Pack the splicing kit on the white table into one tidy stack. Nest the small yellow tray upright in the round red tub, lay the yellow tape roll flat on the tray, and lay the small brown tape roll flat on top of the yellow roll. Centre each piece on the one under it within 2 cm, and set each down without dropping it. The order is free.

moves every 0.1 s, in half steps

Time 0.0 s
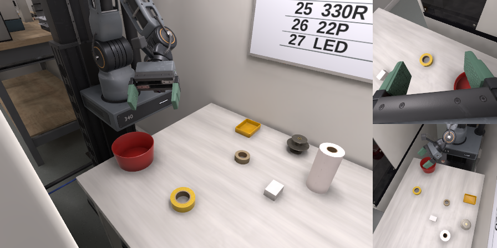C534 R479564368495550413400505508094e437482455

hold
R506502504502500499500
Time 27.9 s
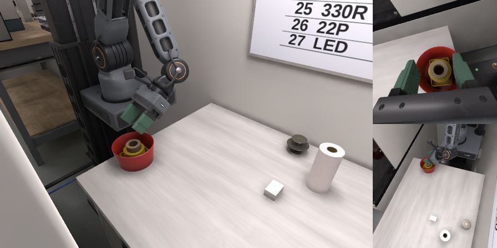C534 R461585383437558448436500577062e455488439

R552438542
R545450536
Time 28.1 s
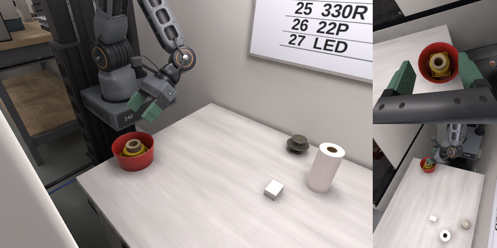C534 R466579388437558448436500577080e453486444

R532464527
R518478516
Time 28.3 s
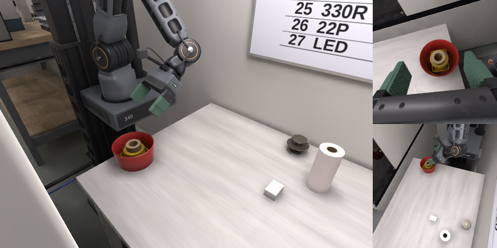C534 R468576390437558448436500577093e452485447

hold
hold
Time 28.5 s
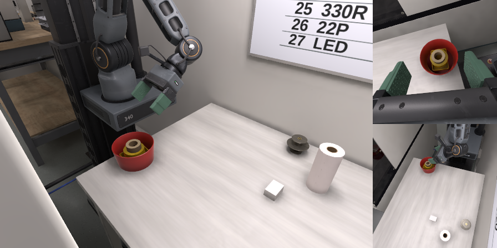C534 R469575391437558448436500577094e451485448

hold
hold
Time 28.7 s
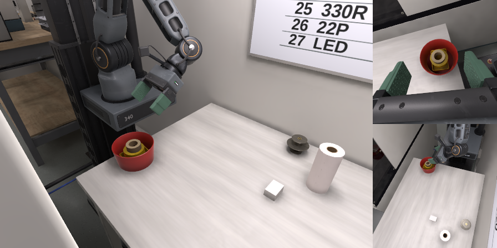C534 R469575391437558448436500577094e451485448

hold
hold
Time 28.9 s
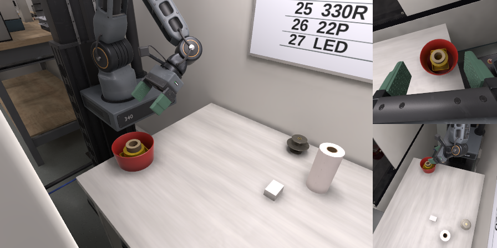C534 R469575391437558448436500577094e451485448

hold
hold
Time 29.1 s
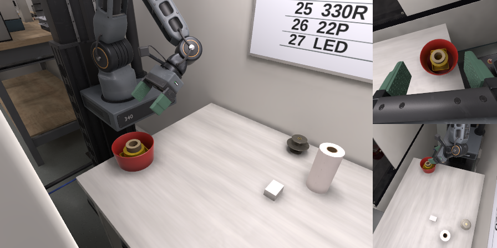C534 R469575391437558448436500577094e451485448

done
